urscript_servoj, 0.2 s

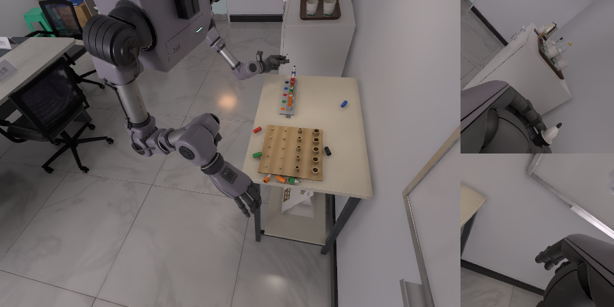R joints -11 4 136 2 -88 3, 379 -281 208, 0 0 -100, 100 0 0, 96, tips 15 -12 123, 26 105 124, 5 106 125, -16 106 122, -40 102 103. L joints -45 29 87 -74 -62 -125, 211 578 128, 90 43 -9, 44 -87 21, 14, tips 15 -32 124, 22 -61 125, 5 -61 125, -12 -43 55, -28 -40 51. Torso joints 519. Base. Camera 588 -587 849, -37 52 -77, 87 47 -10
servoj([-0.1936, 0.0642, 2.3795, 0.0402, -1.5405, 0.0457]) # right
rq_move(0) # right
set_thumb([0.015, -0.012, 0.123]) # right
set_index([0.026, 0.105, 0.124]) # right
set_middle([0.005, 0.106, 0.125]) # right
set_ring([-0.016, 0.106, 0.122]) # right
set_little([-0.040, 0.102, 0.103]) # right
servoj([-0.7884, 0.5129, 1.5226, -1.2870, -1.0803, -2.1838]) # left
rq_move(217) # left
set_thumb([0.015, -0.032, 0.124]) # left
set_index([0.022, -0.061, 0.125]) # left
set_middle([0.005, -0.061, 0.125]) # left
set_ring([-0.012, -0.043, 0.055]) # left
set_little([-0.028, -0.040, 0.051]) # left
set_torso([0.519])
set_base([0.000, 0.000, 0.0000])

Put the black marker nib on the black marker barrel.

servoj([-0.1932, 0.0684, 2.3796, 0.0417, -1.5403, 0.0481]) # right
servoj([-0.8660, 0.6273, 1.5279, -1.4140, -1.1052, -2.1693]) # left
rq_move(255) # left
set_thumb([0.017, -0.046, 0.120]) # left
set_index([0.021, -0.053, 0.123]) # left
set_middle([0.005, -0.054, 0.122]) # left
set_little([-0.027, -0.040, 0.051]) # left
